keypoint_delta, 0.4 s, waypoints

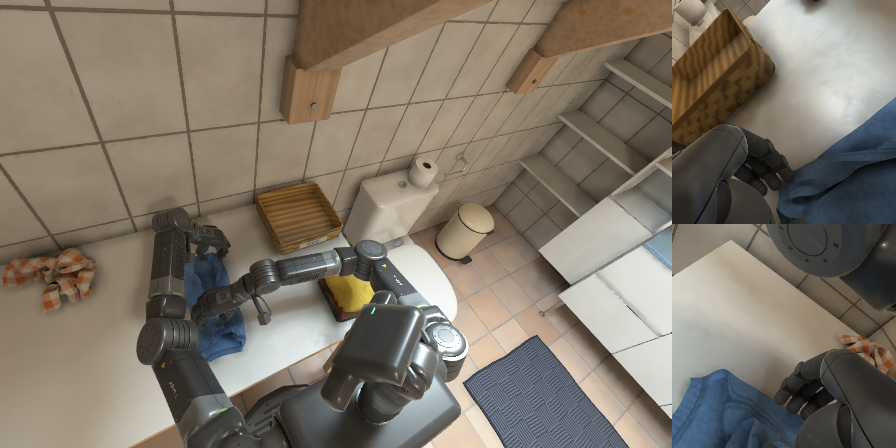R -127 945 358, -17 98 -8, -92 -19 -34, 36, tips 15 21 124, 21 72 125, 4 72 125, -12 73 122, -28 75 109. L -177 959 575, -8 100 0, -88 -7 -46, 34, tips 15 -22 124, 21 -71 125, 4 -72 125, -12 -72 122, -28 -74 109. Base. Camera 994, 18 76 62, 97 -23 0

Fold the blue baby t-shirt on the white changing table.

R473506480451495485465478488t500500500i500500500m500500500r500500500l500500500 L466500484467483467471503473t500500500i500500500m500500500r500500500l500500500 B500500500
